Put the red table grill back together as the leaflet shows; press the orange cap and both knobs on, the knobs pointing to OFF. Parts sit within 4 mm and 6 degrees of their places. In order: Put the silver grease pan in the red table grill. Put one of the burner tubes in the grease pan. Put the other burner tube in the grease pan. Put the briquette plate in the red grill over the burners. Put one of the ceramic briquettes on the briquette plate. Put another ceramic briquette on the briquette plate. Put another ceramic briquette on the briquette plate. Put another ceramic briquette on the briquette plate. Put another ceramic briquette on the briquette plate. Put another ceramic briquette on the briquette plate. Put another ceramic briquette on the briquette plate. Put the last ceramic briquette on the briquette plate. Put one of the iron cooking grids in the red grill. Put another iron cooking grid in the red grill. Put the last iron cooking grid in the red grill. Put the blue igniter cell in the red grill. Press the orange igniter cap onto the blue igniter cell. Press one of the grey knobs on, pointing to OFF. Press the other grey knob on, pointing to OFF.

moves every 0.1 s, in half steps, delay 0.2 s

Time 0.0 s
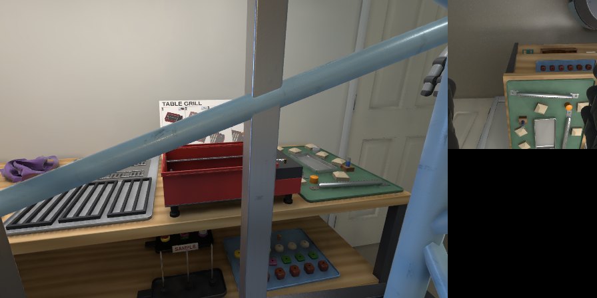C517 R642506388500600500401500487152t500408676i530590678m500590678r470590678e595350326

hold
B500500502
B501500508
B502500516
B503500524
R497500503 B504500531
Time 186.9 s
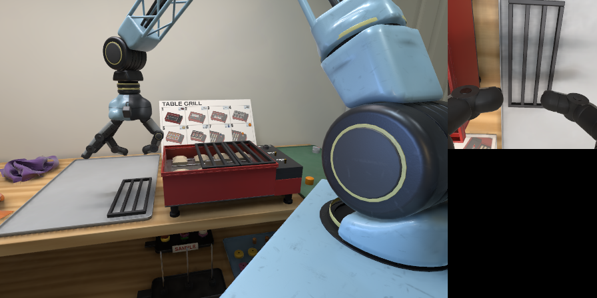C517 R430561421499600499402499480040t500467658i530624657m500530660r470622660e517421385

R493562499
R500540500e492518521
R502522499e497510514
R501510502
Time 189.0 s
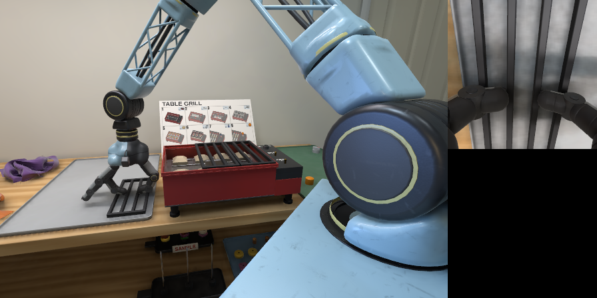C517 R428589420498600500402498480031t500473658i530623658m500527660r470620661e504435396

Rt500517492i500492506m500471484r500492506
Ri500492506r500492505
Ri500492505r500492505
Ri500492505r500493505
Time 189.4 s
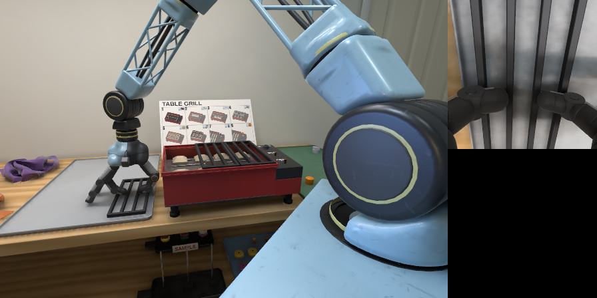C517 R428589420498600500402498480031t500473657i530614665m500526660r470612667e504435396

Ri500492505r500492505
Ri500492505r500496502
R502494499i500492504r500500499
R502482499r500498501
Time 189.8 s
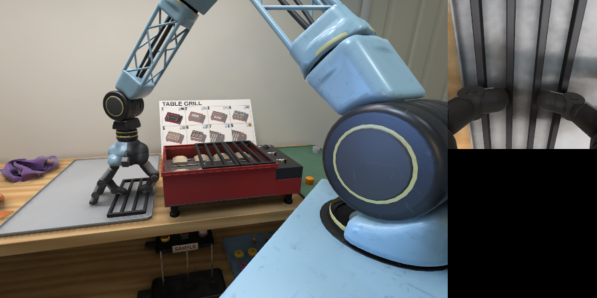C517 R427589420498600500402498480030t500473658i530604672m500526660r470604673e504435396

R502456499i500494503m500471483r500495502
R502430499t500518490i500495502r500494503
R508400499
R515388500t500518489r500495502
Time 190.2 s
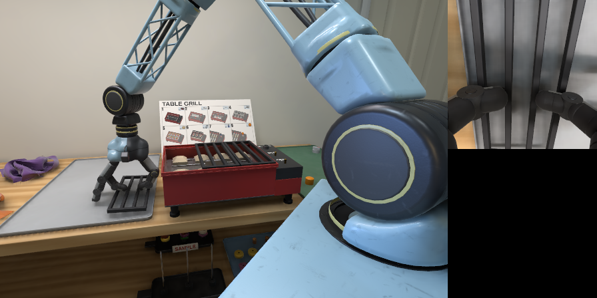C517 R428581420497600500402497480030t500472659i530596676m500525661r470599674e508431393

R523384499498500501500
R537390499
R554404499
R568420497
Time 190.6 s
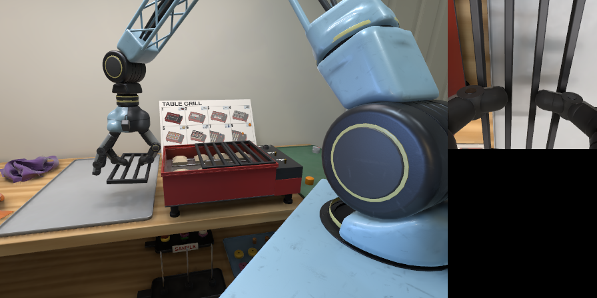C517 R433559420497600499402497480030t500472659i530594676m500525661r470595676e520419383

R586446498e566460452
R599466497
R606484498
R599494497
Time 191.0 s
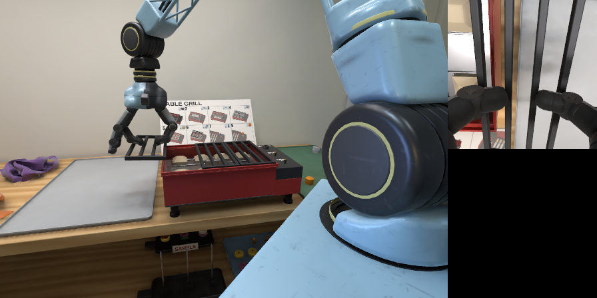C517 R450547420497600499402496479030t500472659i530594676m500525661r470595676e534410372

R577504497
R551510497
R525508498t500519488m500473484
R511504500
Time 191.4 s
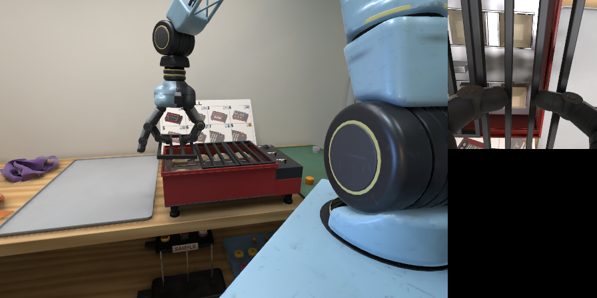C517 R466548419496600499402496479030t500472659i530594676m500525661r470595676e541406365

R503500501
hold
hold
hold
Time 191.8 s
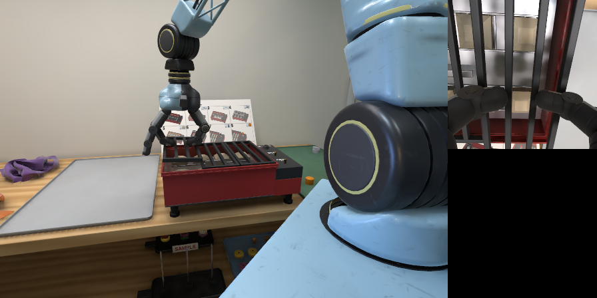C517 R468549419497600499402497479030t500472659i530594676m500525661r470595676e541406365

R499500498502500495500
R499506498502502490500
R497514497502502490500
R497524499502500495500t500514491m500479489
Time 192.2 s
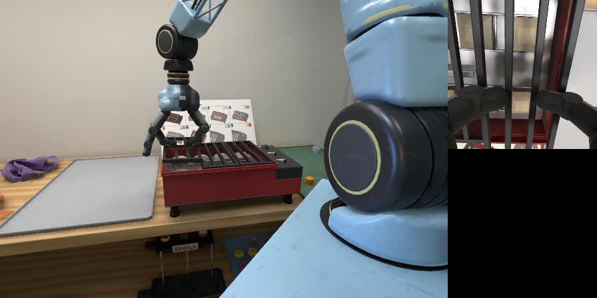C517 R468550419500600500402500480030t500472659i530594676m500525661r470595676e540407366

R499522498t500505497m500492497
R502516499t500499500m500501500
R502508499
R502508499t500497501i500509496m500504501r500509496
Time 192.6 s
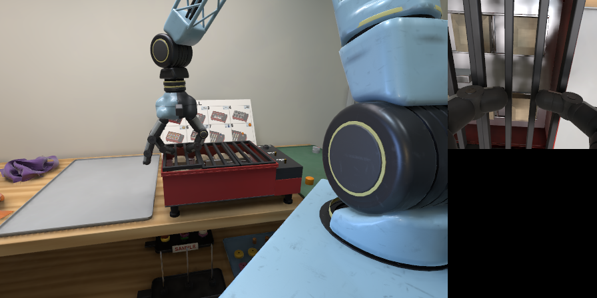C517 R467555419503600501402503480026t500473658i530594676m500523660r470595676e537408369

Rt500495500i500519490m500506500r500517491
Rt500496499i500520489m500506500r500517490
Rt500498499i500517488m500507501r500516489
R497502499i500512491m500503500r500514489
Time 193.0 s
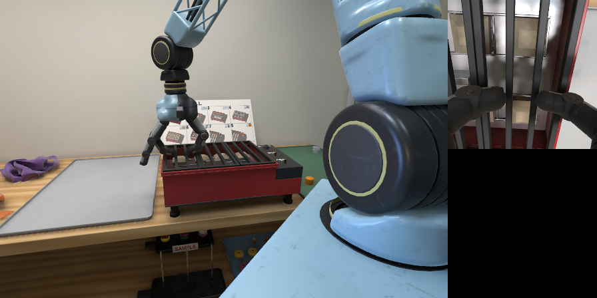C517 R468555419503600501402503480036t500469659i530611668m500528660r470609669e537408370

Ri500505496m500501500r500511492
R500500500i500508493m500499500
R500498500t500503500i500505495m500498500r500503497
R502488499t500506500m500495500r500501499
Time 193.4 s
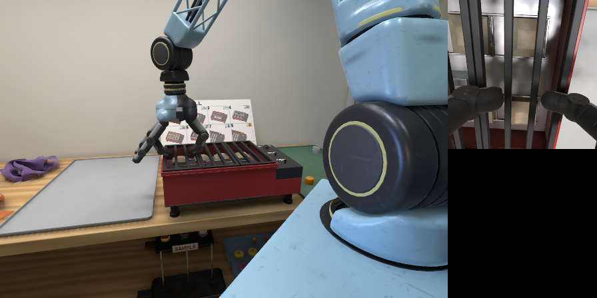C517 R467556418503600501402503480039t500468658i530622660m500530660r470624658e537408370

R503478501t500505500m500495500
R516462506500502500500m500495500
R533452512500504500500t500500499i500500501m500497499r500499501
R561454520500510500500t500506497i500496504m500489495r500494505
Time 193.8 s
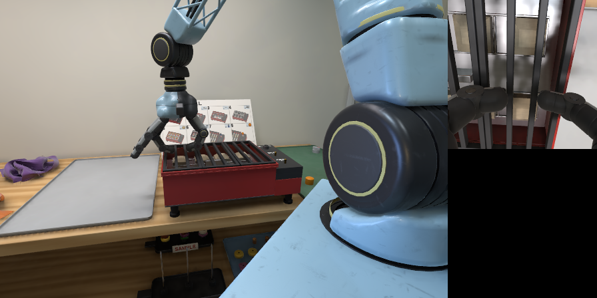C517 R469551419503600501402503480029t500473658i530624657m500525660r470625657e538407366

R584466527499518498500t500501500i500501500m500499500r500500501
R598480534500524500500t500502499i500499501m500495499r500499500
R603488536500528500500t500499501i500501498m500505502r500503497
R605496535500530500500i500501499m500504502
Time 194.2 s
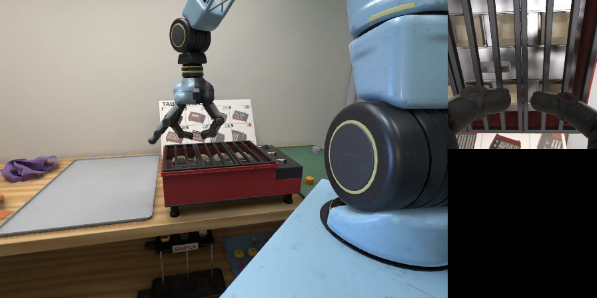C517 R484544424502600501400502492021t500475657i530624658m500520658r470622659e545403357

R603500536500530500500i500504496m500504502r500502499
R603504536499530498500
R605504535499532498500i500504496
R605504535500532500500i500504496
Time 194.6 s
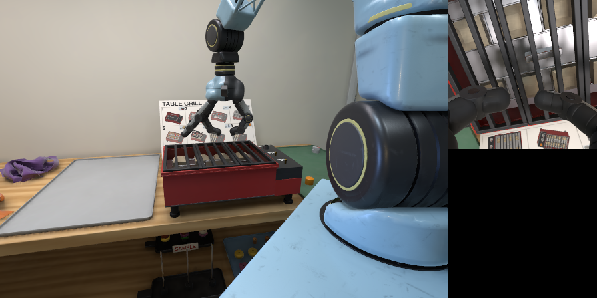C517 R504543431502600500401502511025t500475657i530622660m500523660r470625656e549402353

R605502535500530500500e527502506
R605502535500530500500
R604504538501530497500
R603504536501530497500
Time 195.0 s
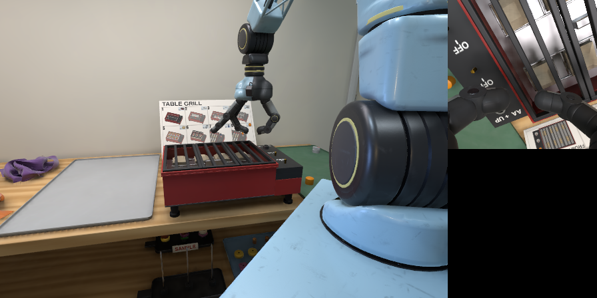C517 R529544440501600499407501537026t500475657i530622659m500523660r470625657e555402354

R602504534502530499500
R605504535500530500500
R605504535500530500500
R603504536502530499500
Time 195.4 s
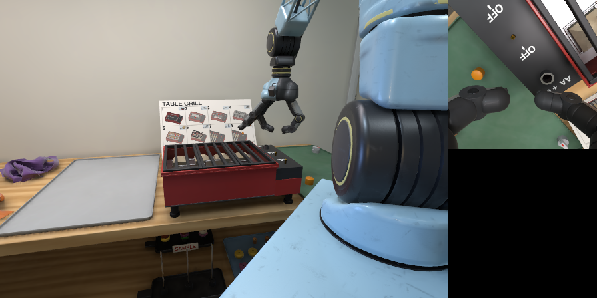C517 R551545447501600499417501556026t500474658i530622659m500523660r470625657e560403358

R603502536502530499500
R602504534501530497500
R603504536501530497500e537516530
R605504535502530499500
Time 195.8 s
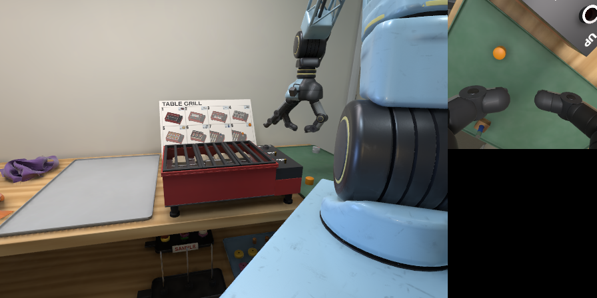C517 R573546455500600499432501573026t500474658i530622659m500523660r470625657e566406364

R606502535502530499500
R602504534500530500500
R600508535500530500500
R603516536502530499500
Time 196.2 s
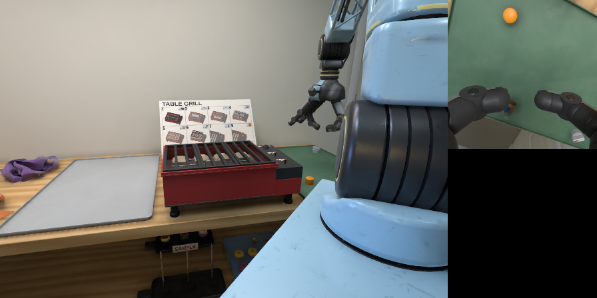C517 R595547463500600499450501587026t500474658i530622659m500523660r470625657e574410371

R599526533502530499500
R590540531502528499500
R582554528501526497500
R562570523501520497500
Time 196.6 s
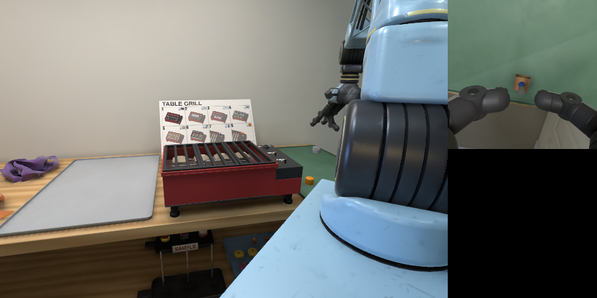C517 R616552470499600499470501596026t500474658i530622659m500523660r470625657e583417381

R541576515502512499500
R521564508502506499500
R508544503
R500526500
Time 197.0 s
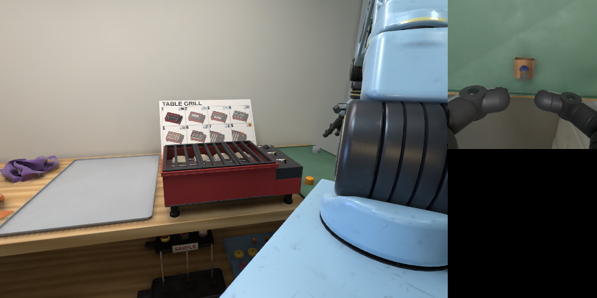C517 R626567473499600499481501598026t500474658i530622659m500523660r470625657e589425391

R499512498
R500504500
hold
hold
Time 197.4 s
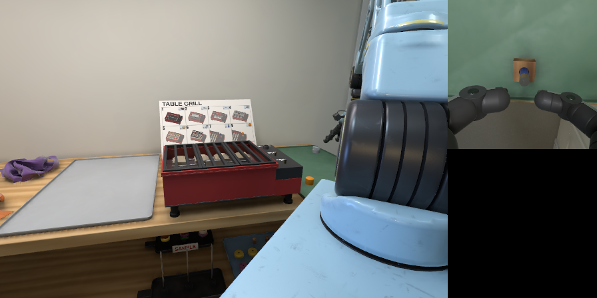C517 R626570473500600500481500598026t500474658i530622659m500523660r470625657e590426392

hold
R497508499
R498520501
R499536503
R499544503t500502500i500503497m500498500
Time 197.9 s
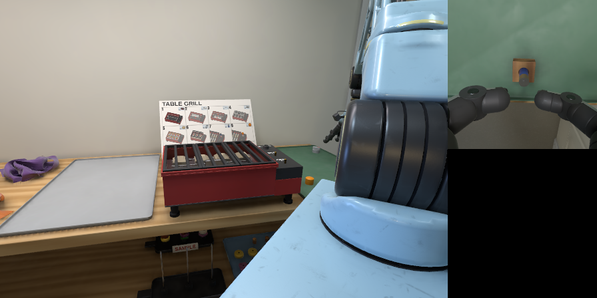C517 R626572473500600500481500598026t500474658i530622659m500523660r470625657e590427393

R498540501t500505500m500495500e514516513
R499528498m500495500
R501516497t500504500m500495500
R500508500t500503500m500495500
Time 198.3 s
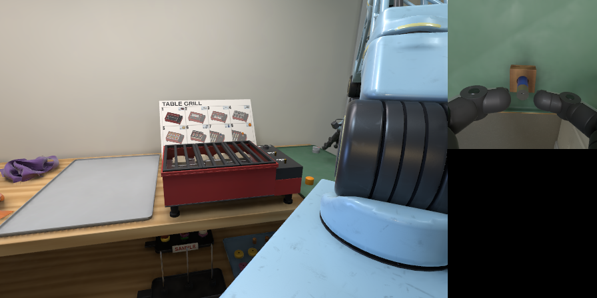C517 R626580474500600499481500598020t500477658i530621660m500520660r470625657e593431397

Rt500503500m500495500
R500500500t500503500m500495500
Rt500499500m500499499
Rt500501498i500502499m500496497r500498502
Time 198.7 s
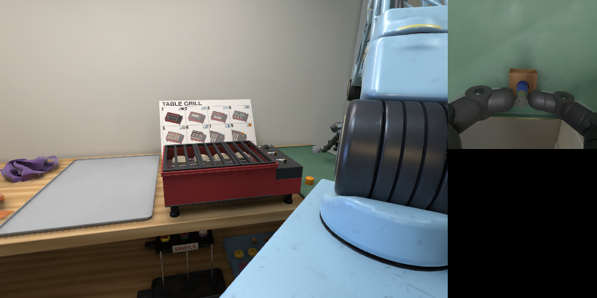C517 R626581474500600500481500598012t500480658i530621660m500515660r470625657e593431397

Rt500504497i500497502m500492495r500494505
Rt500505497i500493506m500491495r500492507
Rt500506498i500492506m500491496r500492506
Ri500492506r500492506
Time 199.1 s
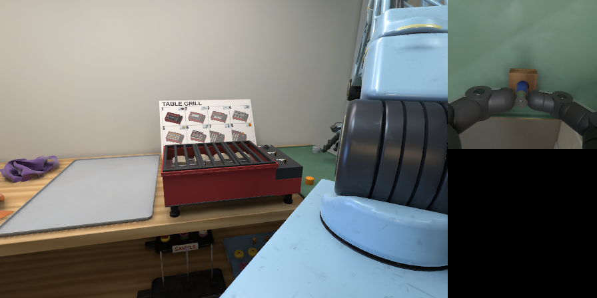C517 R626582474500600500481500598010t500480657i530621660m500514659r470622659e593431397

Ri500492506r500492506
R500498500i500492505r500492505
R500490500r500492505
R499482498
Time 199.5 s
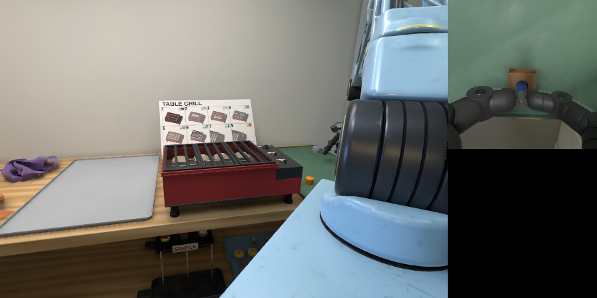C517 R626582474500600500481500598009t500482657i530610669m500514660r470611668e593431397

R495478498i500495503r500494503
R485476496i500494503
R466474491r500495503
R446470486i500497502r500495503
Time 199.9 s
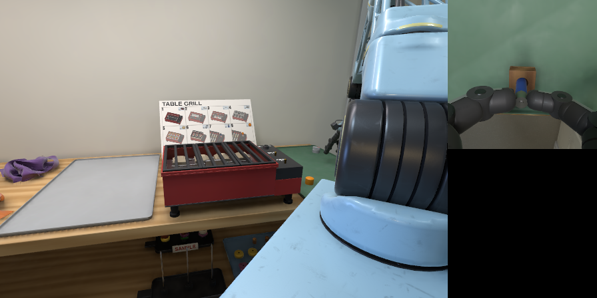C517 R625578474500600500481500598009t500482657i530603673m500514660r470603673e591429395

R422464481i500496501r500496502
R407460477
R397460473
R397460473500498500500i500499501r500499500
